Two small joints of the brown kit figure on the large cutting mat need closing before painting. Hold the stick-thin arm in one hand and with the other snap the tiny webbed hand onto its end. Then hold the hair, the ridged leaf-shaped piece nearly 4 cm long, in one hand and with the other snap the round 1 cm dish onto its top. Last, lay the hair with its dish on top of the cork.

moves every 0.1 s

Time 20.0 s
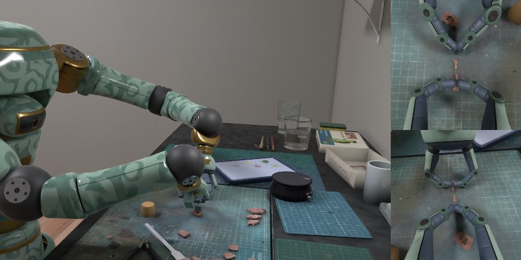C514 R503580426514569571598499481000t500494596i500502596e435560385 L504584437491590457402500520001t500506584i500495585e475543510

R498499500 Lt500498500i500504497
hold
hold
hold
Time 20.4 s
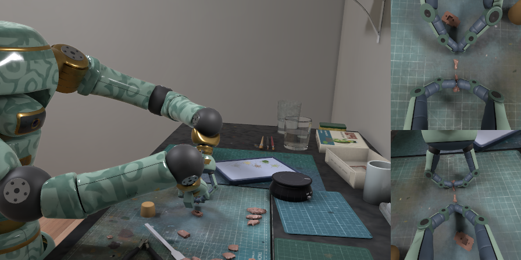C514 R503580426514569571598499481000t500494596i500502596e435560385 L504584437491590457402500520000t500507585i500495584e475543510

hold
L499499499
hold
L499500499
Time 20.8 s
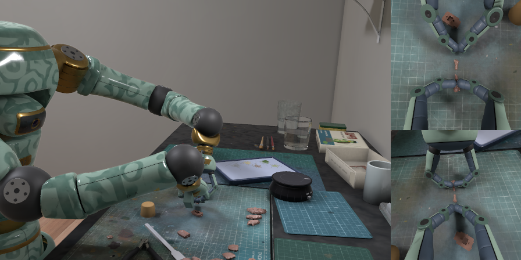C514 R503580426514569571598499481000t500494596i500502596e435560385 L504584437491590457402500519000t500507585i500496584e476543509

L499500499
L498500498
Lt500498498i500502499
L498499498
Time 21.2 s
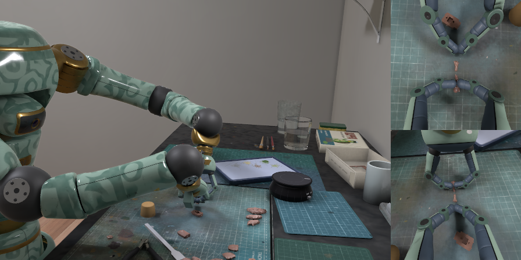C514 R503580426514569571598499481000t500494596i500502596e435560385 L504584436491590457402500519000t500507585i500495584e476543509

L499499497
hold
L498499498
hold
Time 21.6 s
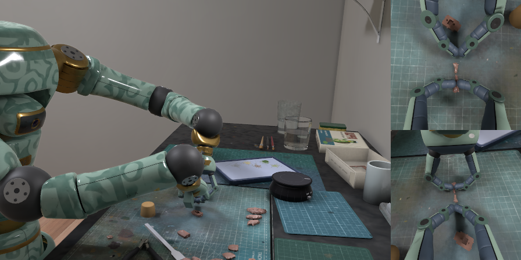C514 R503580426514569571598499481000t500494596i500502596e435560385 L504584435491590457402500519000t500507584i500495584e476543508

hold
hold
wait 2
R499500502500499500500 L499500500t500496497i500504498
R500500505500498500500 L499501500i500505498
